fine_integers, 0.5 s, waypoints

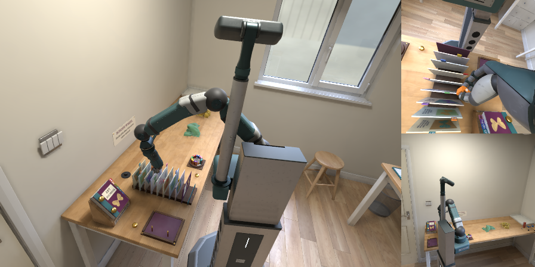R 61 507 209, 42 25 -87, -54 -70 -46, 9, tips 16 32 124, 21 57 125, 4 55 125. Base. Camera -769 291 967, 84 0 -53, 5 -99 9
6086,50652,20895,-25460,9245,-4523,929,1552,3187,12408,2149,5701,12454,404,5531,12540,0,0,0

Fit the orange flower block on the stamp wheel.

20468,36521,17802,-26485,10242,-3838,0,1615,4033,12153,2095,5244,12295,478,5027,12288,10,0,-3
